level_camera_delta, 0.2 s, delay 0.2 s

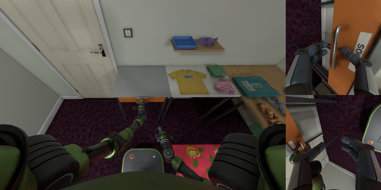R 131 868 210, -14 84 52, 2 53 -85, 40, tips 0 -29 145, 12 28 146, -12 28 146. L -15 908 530, -2 64 77, -1 -77 64, 34, tips 0 28 147, 12 -23 146, -12 -23 147. Base. Head 0 55. Camera 1613, 0 82 57, 100 0 0

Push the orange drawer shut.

R500500500500500500501t500500500i500500500m500500500 L502476475501500500510t500509501i500500500m500500500 B500500500
